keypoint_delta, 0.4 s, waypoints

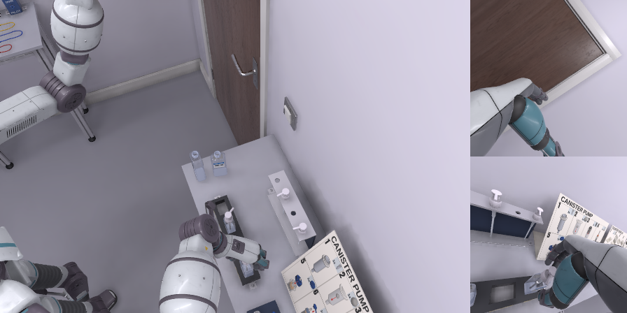R -33 1320 411, 0 100 -1, 97 0 -23, 58, tips 21 19 153, 34 97 155, 9 97 154. L -186 689 976, 85 0 -52, -52 2 -85, 119, tips 21 14 152, 30 -130 154, 6 -130 154. Camera 1458, -4 86 51, 100 5 0

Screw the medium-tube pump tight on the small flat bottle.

R501499497505500444496500562t500499500i501500500m500501500 L500500500500500500500501500t500500500
